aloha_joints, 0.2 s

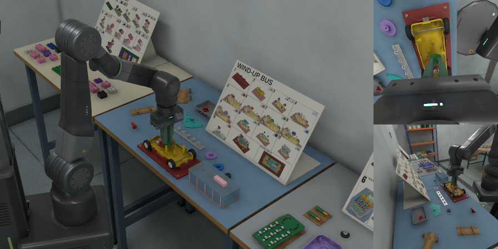R joints -32 19 103 0 58 -80, 408 143 882, 0 0 -100, -93 -37 0, 12. Torso joints 337. Base. Camera 130 -1336 1980, 19 80 -57, 97 -23 0
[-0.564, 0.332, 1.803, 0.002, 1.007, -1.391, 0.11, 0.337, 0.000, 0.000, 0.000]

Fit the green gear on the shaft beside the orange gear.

[-0.564, 0.342, 1.809, 0.002, 0.991, -1.391, 0.00, 0.337, 0.000, 0.000, 0.000]
